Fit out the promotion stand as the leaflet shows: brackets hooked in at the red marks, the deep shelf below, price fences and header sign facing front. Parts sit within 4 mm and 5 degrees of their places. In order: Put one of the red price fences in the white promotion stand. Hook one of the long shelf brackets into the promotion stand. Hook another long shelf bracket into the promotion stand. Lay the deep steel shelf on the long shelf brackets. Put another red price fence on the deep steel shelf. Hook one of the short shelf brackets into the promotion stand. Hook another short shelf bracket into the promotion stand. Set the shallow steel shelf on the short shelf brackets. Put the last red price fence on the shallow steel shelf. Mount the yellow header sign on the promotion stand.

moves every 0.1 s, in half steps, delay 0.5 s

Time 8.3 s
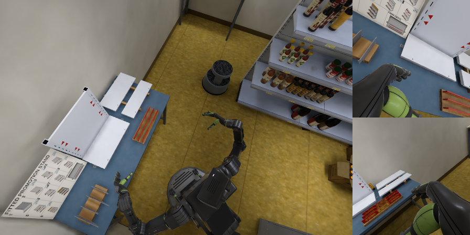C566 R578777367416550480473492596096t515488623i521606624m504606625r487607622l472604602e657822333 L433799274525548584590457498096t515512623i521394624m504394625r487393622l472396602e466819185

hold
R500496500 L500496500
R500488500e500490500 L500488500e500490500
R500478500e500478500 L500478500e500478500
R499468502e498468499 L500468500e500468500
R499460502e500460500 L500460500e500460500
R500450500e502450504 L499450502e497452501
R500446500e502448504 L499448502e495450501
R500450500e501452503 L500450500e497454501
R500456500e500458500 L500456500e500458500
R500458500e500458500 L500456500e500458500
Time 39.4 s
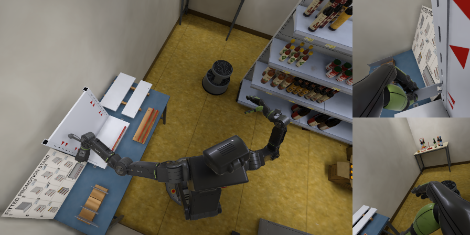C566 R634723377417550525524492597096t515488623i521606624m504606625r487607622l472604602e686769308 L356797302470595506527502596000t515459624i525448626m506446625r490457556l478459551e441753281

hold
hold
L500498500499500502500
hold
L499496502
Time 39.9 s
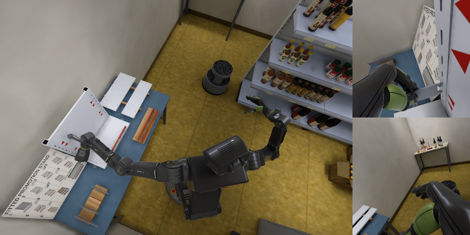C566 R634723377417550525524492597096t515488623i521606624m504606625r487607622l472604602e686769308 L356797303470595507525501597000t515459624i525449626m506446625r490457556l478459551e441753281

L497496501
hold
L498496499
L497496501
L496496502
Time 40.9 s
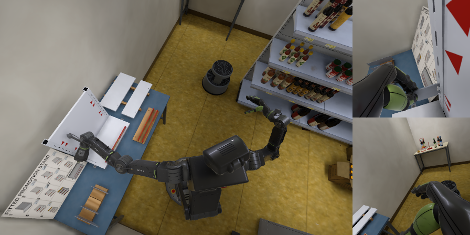C566 R634723377417550525524492597096t515488623i521606624m504606625r487607622l472604602e686769308 L354797303469595507525502597000t515459624i524448625m506446625r490457556l478459551e441752284

hold
L501498498
L501502498
L503506499
L503508499
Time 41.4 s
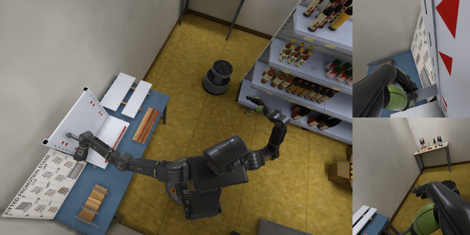C566 R634723377417550525524492597096t515488623i521606624m504606625r487607622l472604602e686769308 L353797304469595507525502597000t515459624i524448625m506446625r490457556l478459551e441750287

L501506498
L501504498
hold
hold
L503502499
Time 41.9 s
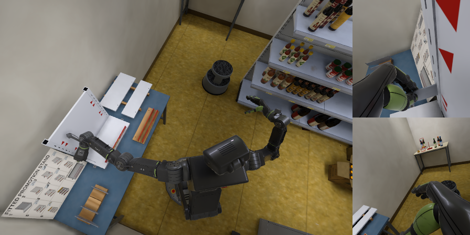C566 R634723377417550525524492597096t515488623i521606624m504606625r487607622l472604602e686769308 L353799304469595507525502597000t514459624i524448625m506446625r490457556l478459551e441751287

L506500497
L507498495
L507498495
hold
hold
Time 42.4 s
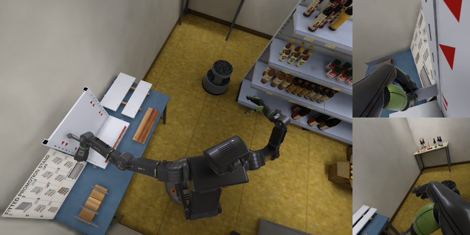C566 R634723377417550525524492597096t515488623i521606624m504606625r487607622l472604602e686769308 L353799304469595507525502597000t514459624i524448625m506446625r490457556l478459551e441751288

L504494498500500500500
hold
hold
hold
L504496498
hold
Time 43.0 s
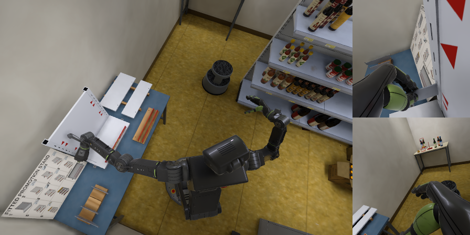C566 R634723377417550525524492597096t515488623i521606624m504606625r487607622l472604602e686769308 L353799304468595507525501597000t515459624i524448625m506446625r490457556l478459551e441752286

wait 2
Lt503481492
Lt501491497i498505498m500504498
L506498497t500501500i500499500m500499500
L507500495t500502500i500498500m500498500
Lt500504500i500496500m500496500
Lt500510500i501486500m500489500r500502502l500501501
Lt500510500i500489500r500501504l500501503
Lt500507500m500495501r500503505l500500505
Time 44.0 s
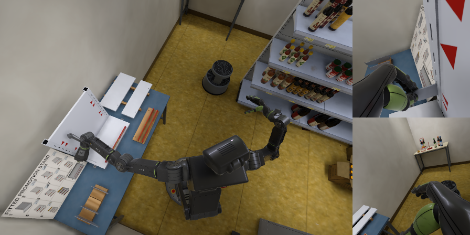C566 R634723377417550525524492597096t515488623i521606624m504606625r487607622l472604602e686769308 L353799304468595507526501597000t515460625i524447626m506445625r490457556l478459551e441752286

Lt500502500r500501506l500500504
Lm500501500l500501502
Lr500500504l500500502
Lr500500502
Lr500500502l501500502
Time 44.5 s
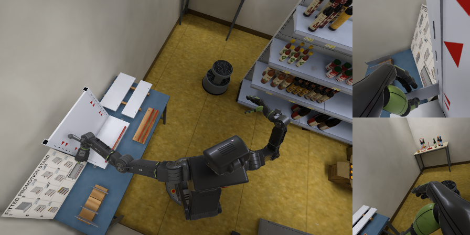C566 R634723377417550525524492597096t515488623i521606624m504606625r487607622l472604602e686769308 L354800303468595507525502597021t515471625i524435626m506435625r490459559l478459554e441753285

hold
Lr500500501l501501502
L501496498
hold
L503488499
L502478501
L500462500
L500446500t500499500i500501500
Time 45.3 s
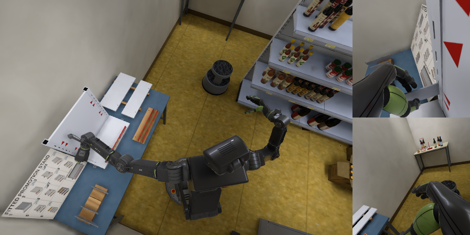C566 R634723377417550525524492597096t515488623i521606624m504606625r487607622l472604602e686769308 L354800303468595507525501597021t515471625i524435626m506436625r490460566l479460559e441753285

L502440485
L503442463502502501500
L506462446503504499500
L508490438501506498500e502518432
L509510433e516540445
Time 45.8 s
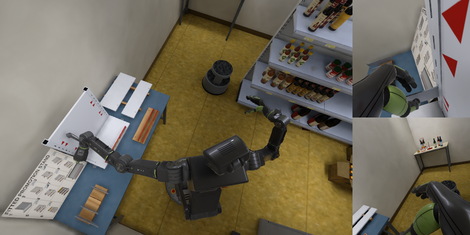C566 R634723377417550525524492597096t515488623i521606624m504606625r487607622l472604602e686769308 L353793304468595507525502597020t515471625i524435626m506436625r490460566l479460559e440750284

L510522423502504501500e521550440
L510528411502504501500
L511530400502506501500
L512532396
L511534398500504500500
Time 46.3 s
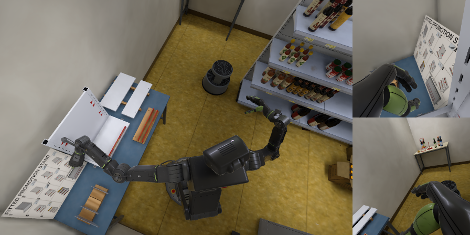C566 R634723377417550525524492597096t515488623i521606624m504606625r487607622l472604602e686769308 L355787290469595509529500596019t515470625i524436626m506436625r490460566l479460559e440753268

L511536400500504500500e536530442
L513536401502504501500e537526443
L513536401502504501500e537522448
L514534404e536518454
L517536403500502500500e534516457
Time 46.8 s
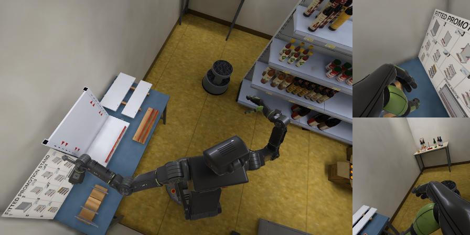C566 R634723376417550525524492597096t515488623i521606624m504606625r487607622l472604602e686769308 L357796264470595512533498594019t515470625i524436626m506436625r490460566l479460559e449765251

L517538403e535514460
L517540406499500502500e533510463
L517540406
L518540409498500503500
L517540411
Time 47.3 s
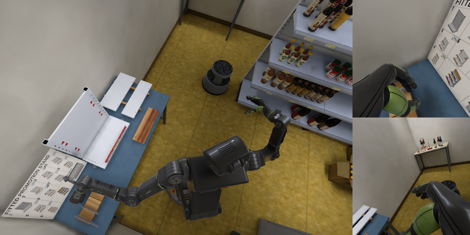C566 R634723376417550525524492597096t515488623i521606624m504606625r487607622l472604602e686769308 L360806238470594515536497593019t515470625i524436626m506436625r490460566l479460559e458771237

L517536419
L515530435497500501500
L510522455
L505510475
L502502492499500502500
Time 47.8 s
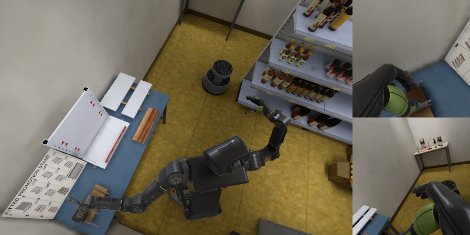C566 R634723376417550525524492597096t515488623i521606624m504606625r487607622l472604602e686769308 L365817213469594515537498593019t515470625i524436626m506436625r490460566l479460559e466772229

hold
hold
hold
hold
L500498504
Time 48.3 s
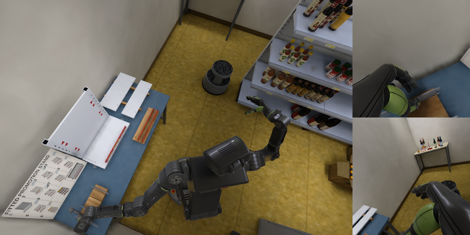C566 R634723376417550525524492597096t515488623i521606624m504606625r487607622l472604602e686769308 L367823201469594514537499593019t515470625i524436626m506436625r490460566l479460559e467772227

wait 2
L501500503
L501510503
L501522503
L500530504
L501532503
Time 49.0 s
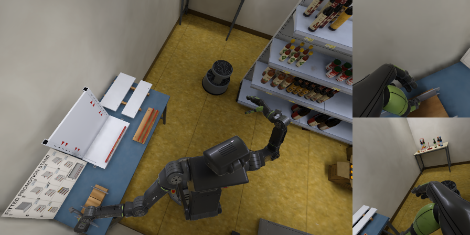C566 R634723376417550525524492597096t515488623i521606624m504606625r487607622l472604602e686769308 L366823202469594514537499593019t515470625i524436626m506436625r490460566l479460559e467772227

L501528503
L501522503
L501512503
hold
L502498501
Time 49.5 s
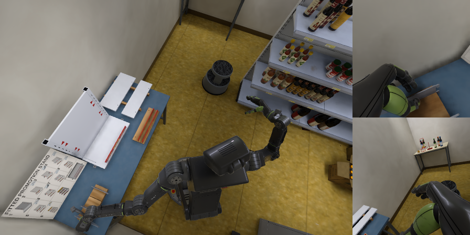C566 R634723376417550525524492597096t515488623i521606624m504606625r487607622l472604602e686769308 L366829202469594514537499593019t515470625i524436626m506436625r490460566l479460559e466773229

Lt500495500i500506500m500505500
hold
Lt500495500i500506500m500505500
Lt499495500i500506500m500505500
Lt499495500i500506500m500505500
Lt500495500i500507500m500505500
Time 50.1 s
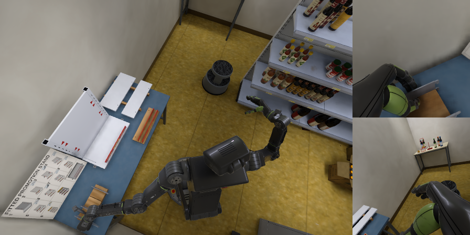C566 R634723376417550525524492597096t515488623i521606624m504606625r487607622l472604602e686769308 L366833202469594514537499593019t515470625i524436626m506436625r490460566l479460559e466774231

Lt500494500m500505500
Lt500498499i499503499m500501500
Lt501490496i498506497m500503498r500500499l500500499
Lt502483493i497509496m499506496r500500497l500500497
Lt502479491i497512495m499508495
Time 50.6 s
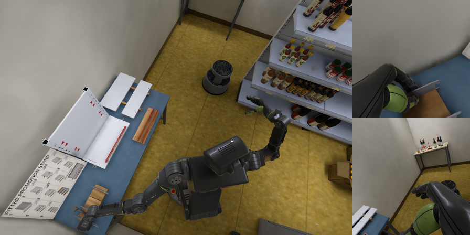C566 R634723376417550525524492597096t515488623i521606624m504606625r487607622l472604602e686769308 L366833202469594514537499593002t515462625i524446626m506444625r490460566l479460559e466774231

L501494503r500500497l501500498
L501482503r500500497l501499498
L501468503t502481492l501499498
L501452503500500500500r500500497l500500498
L505440503r500500497l500500498
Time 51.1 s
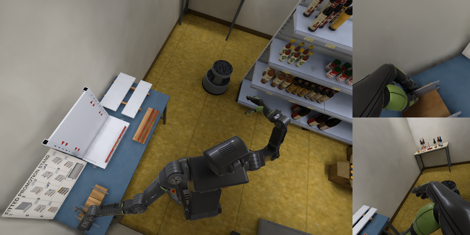C566 R634723376417550525524492597096t515488623i521606624m504606625r487607622l472604602e686769308 L366833202469594514537499593000t515460624i524447626m506447625r490460564l479460557e466774231

L523428509498498499500e525496468
L547426515497494498500t503481492m500509496r500499498l500499498
L574438524495488497500
L590454531495486497500
L595466532495486497500m499510495r500499499l500499499
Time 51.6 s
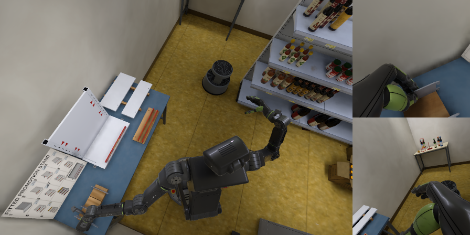C566 R634723376417550525524492597096t515488623i521606624m504606625r487607622l472604602e686769308 L366826202469594513537499593000t515460624i525448626m506447625r490460560l479460554e467773228

L588472532496486495500e555520485
L567478525498490496500
L544484516498494496500i496510496r499499499
L523492509499496497500
hold
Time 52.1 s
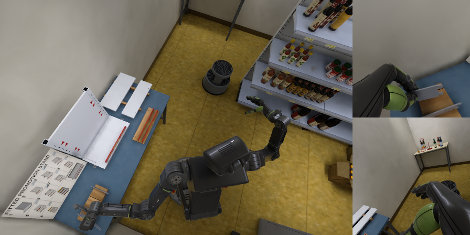C566 R634723376417550525524492597096t515488623i521606624m504606625r487607622l472604602e686769308 L383811207469595507529502596000t514459624i525449625m507446625r490459558l478459552e483778221

hold
hold
hold
hold
Lt504481492m498511494r500499499 B502499499
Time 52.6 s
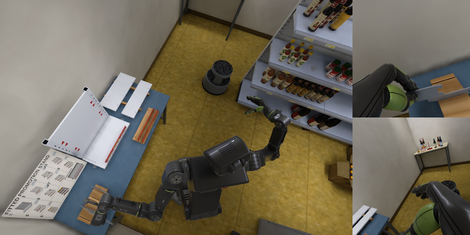C566 R634723376417550525524492597096t515488623i521606624m504606625r487607622l472604602e686769308 L396807211471596503522504598000t514459624i525449626m507446625r490458556l478458551e489780220

B508497494
B518494488
B528491482
B537488476
B544485471
B550482467
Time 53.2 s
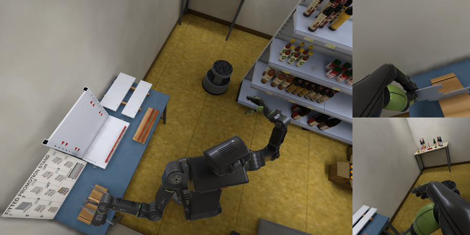C566 R634723376417550525524492597096t515488623i521606624m504606625r487607622l472604602e686769308 L396807211471596503522503598000t514459624i525449626m507446625r490458556l478458551e489780220

B556479463
B561478459
B562477458
B564476457
B565476457
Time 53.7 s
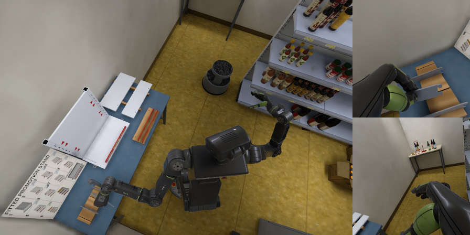C566 R647723390419550532533492594096t515488623i521606624m504606625r487607622l472604602e694769319 L395807246471596506530503595000t515459624i525449626m506446625r490457556l478458551e489780250

B564477458
B561478460
B557479462
B552481465
B545484469
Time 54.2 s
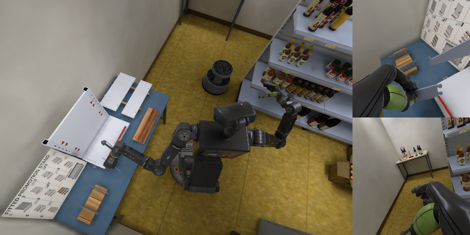C566 R673723411425550544547492588096t515488623i521606624m504606625r487607622l472604602e709769333 L403807307473596510544503590000t515459624i525449626m506446625r490457556l478458551e496780298

Lt505481492 B537487475
B529490481
B521493486
B511497493
hold
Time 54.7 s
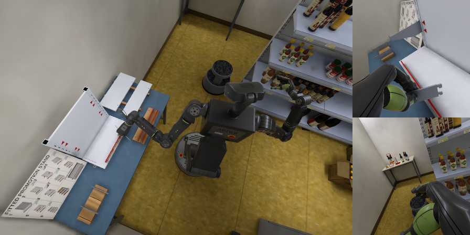C566 R700723427432550554559492581096t515488623i521606624m504606625r487607622l472604602e724769344 L418807363474596513557504582000t515459624i525449626m506446625r490457556l478458551e507780339

hold
hold
hold
hold
hold
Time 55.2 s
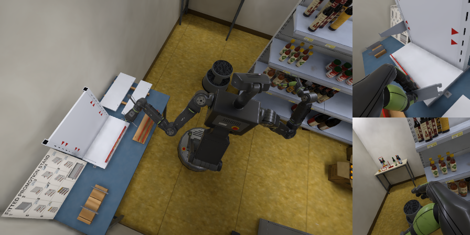C566 R712724432435550558563493577096t515488623i521606624m504606625r487607622l472604602e729769347 L426806383475596515561504579000t515459624i525449626m506446625r490457556l478458551e512780351

hold
hold
hold
hold
L487492506499496502500
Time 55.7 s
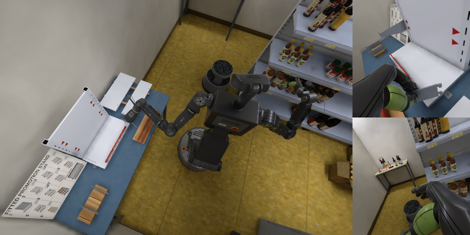C566 R710723431435550558563492577096t515488623i521606624m504606625r487607622l472604602e729769347 L425807382475596515561503579000t515459624i525449626m506446625r490457556l478458551e512780351

L469486510499490502500
L451480513500484504500
L437476517500480504500
L426472520499476506500
L420466523499474506500
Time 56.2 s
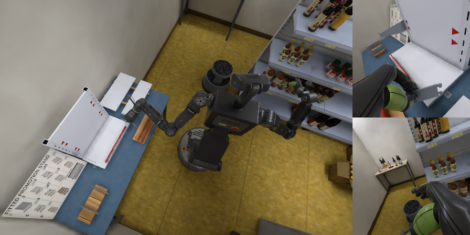C566 R711723431435550558563492577096t515488623i521606624m504606625r487607622l472604602e729769347 L425807382475596515561503579000t515459624i525449626m506446625r490457556l478458551e511780352

L426468524499476506500
L438474524500482504500e449448561
L455484518500490504500
L470490513
L487494506499498502500
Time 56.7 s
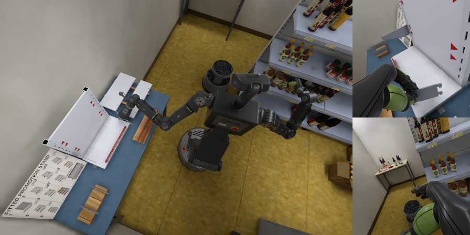C566 R711723431435550558563492577096t515488623i521606624m504606625r487607622l472604602e729769347 L408801386469595510546506589000t515459624i525449626m506446625r490457556l478458551e497773367

hold
L502496501
L502496501
hold
L496496502501496498500
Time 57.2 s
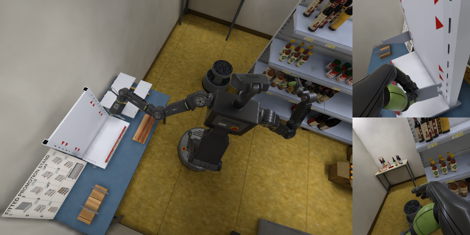C566 R710723431435550558563492577096t515488623i521606624m504606625r487607622l472604602e729769347 L394797390465594506535507593000t515459624i525449626m506446625r490457556l478458551e488764378

L492496502499490497500
L491496504499488497500
L491496504500488496500
L491496504500488496500
L491496504501490498500
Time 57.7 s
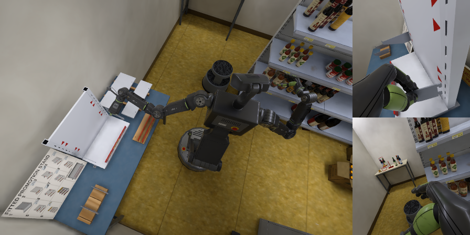C566 R710723431435550558563492577096t515488623i521606624m504606625r487607622l472604602e729769347 L393797390466594505534507594000t515459624i525449626m506446625r490457556l478458551e488763379

L496496502500494500500
hold
hold
hold
hold
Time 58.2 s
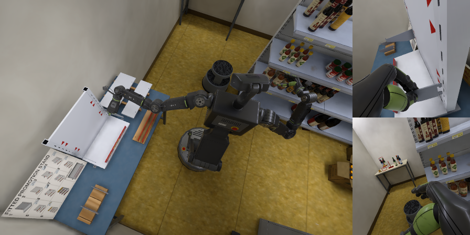C566 R710723431435550558563492577096t515488623i521606624m504606625r487607622l472604602e729769347 L390797391468595502524506597000t515459624i525449626m506446625r490457556l478458551e484757386

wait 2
L502494501
L499494502
Lt505482493m499511494
L498494503
L498496503
L498496503
L499496502
